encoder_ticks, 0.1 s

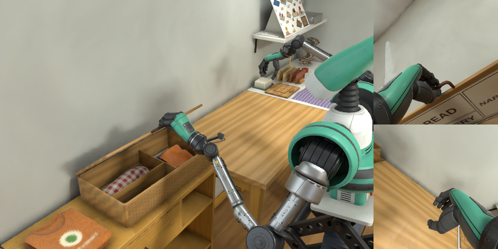R joints 72 83 -40 95 83 -73 9, 529 -466 1099, 9 1 -100, 100 2 9, 41, tips 15 19 124, 21 75 125, 4 75 125, -12 75 122, -28 77 109. L joints 18 31 -8 121 -26 -25 55, 609 235 1104, 95 -4 -31, -31 1 -95, 0, tips 15 -37 124, 21 -49 124, 4 -48 124, -12 -51 121, -27 -50 109. Torso joints 235. Base. Camera -155 1133 1712, 53 -71 -46, -80 -60 0
2868,2990,1590,3124,2989,1222,2147,41,15,19,124,21,75,125,4,75,125,-12,75,122,-28,77,109,2255,2406,1955,3429,1750,1765,2669,0,15,-37,124,21,-49,124,4,-48,124,-12,-51,121,-27,-50,109,235,0,0,2048

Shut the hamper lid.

2867,2991,1589,3123,2989,1223,2146,41,15,19,124,21,75,125,4,75,125,-13,75,122,-28,77,109,2188,2383,1982,3453,1720,1801,2675,0,17,-49,120,20,-47,123,4,-47,123,-13,-49,120,-26,-48,108,235,0,0,2048
